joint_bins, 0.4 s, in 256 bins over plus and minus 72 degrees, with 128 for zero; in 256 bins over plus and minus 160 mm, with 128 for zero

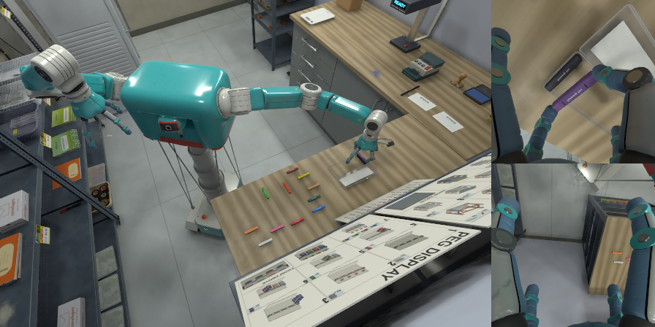R joints 128 32 -64 68 125 -115 -13, 353 -24 502, 0 0 -100, 0 100 0, 126, tips 0 -73 123, 72 0 123, 0 72 123, -72 0 123. L joints -50 58 59 62 -105 87 -27, -49 822 47, 7 4 -100, 77 63 8, 56, tips 0 34 123, 80 0 120, 0 -35 123, -79 0 120. Torso joints 521. Base. Camera 721 554 1027, -52 -21 -83, -26 96 -8

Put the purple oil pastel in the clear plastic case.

128 128 128 128 128 128 128 255 128 128 128 128 128 128 128 128 128 128 128 128 129 128 126 126 127 127 127 83 128 128 128 128 128 128 128 128 128 128 128 128 128 128 128 128
